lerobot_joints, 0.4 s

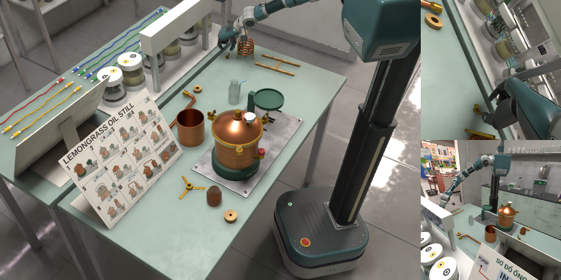R joints -19 58 -2 63 49 -20 5, 340 -655 65, -9 -24 -97, 95 -31 -1, 16, tips 15 25 125, 15 68 125, 6 44 74, -10 40 66, -22 39 59. Torso joints 896. Base. Camera 745 1028 1250, -13 -67 -73, -98 20 -1
{"j1.pos": -18.8, "j2.pos": 58.0, "j3.pos": -2.0, "j4.pos": 63.3, "j5.pos": 48.8, "j6.pos": -20.1, "j7.pos": 4.5, "grip.pos": 17, "thumb_x.pos": 15.1, "thumb_y.pos": 24.8, "thumb_z.pos": 124.8, "index_x.pos": 15.1, "index_y.pos": 68.5, "index_z.pos": 125.3, "middle_x.pos": 6.2, "middle_y.pos": 43.7, "middle_z.pos": 74.3, "ring_x.pos": -10.2, "ring_y.pos": 40.0, "ring_z.pos": 66.0, "little_x.pos": -21.6, "little_y.pos": 39.4, "little_z.pos": 59.5, "t1.pos": 895.9, "forward.pos": 0.0, "left.pos": 0.0, "turn_left.pos": 0.0}

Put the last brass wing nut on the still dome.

{"j1.pos": -15.3, "j2.pos": 56.3, "j3.pos": -4.6, "j4.pos": 57.9, "j5.pos": 50.3, "j6.pos": -17.5, "j7.pos": 2.1, "grip.pos": 17, "thumb_x.pos": 15.3, "thumb_y.pos": 24.7, "thumb_z.pos": 124.8, "index_x.pos": 14.9, "index_y.pos": 68.8, "index_z.pos": 125.3, "middle_x.pos": 6.1, "middle_y.pos": 43.6, "middle_z.pos": 74.4, "ring_x.pos": -9.9, "ring_y.pos": 40.2, "ring_z.pos": 65.5, "little_x.pos": -21.3, "little_y.pos": 39.3, "little_z.pos": 58.7, "t1.pos": 895.9, "forward.pos": 0.1, "left.pos": -0.1, "turn_left.pos": 0.0}
